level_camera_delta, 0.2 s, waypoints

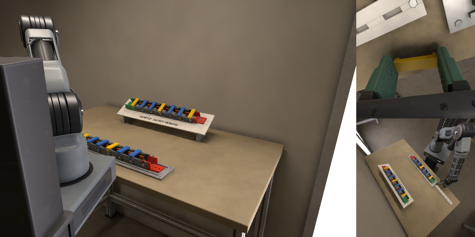R -547 466 1027, 0 100 -1, 73 0 -69, 56. Base. Camera 489, 1 33 95, 100 -3 0

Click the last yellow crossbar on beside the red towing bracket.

R500500500500500500460 B500500500
